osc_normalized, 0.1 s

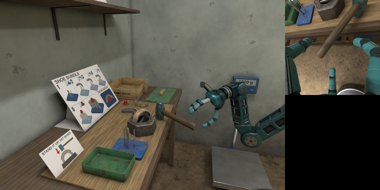R 557 -64 99, 73 10 -67, -47 -64 -61, 109, tips 0 -62 153, 55 32 153, -54 31 153. Base. Camera 767 745 501, 5 -94 -35, -100 -5 -2

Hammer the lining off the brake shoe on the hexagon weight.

[0.044, 0.003, -0.042, 0.000, 0.000, 0.000, -0.48, 0.000, 0.000, 0.000, 0.000, 0.000, 0.000, 0.000, 0.000, 0.000, 0.000, 0.000, 0.000]
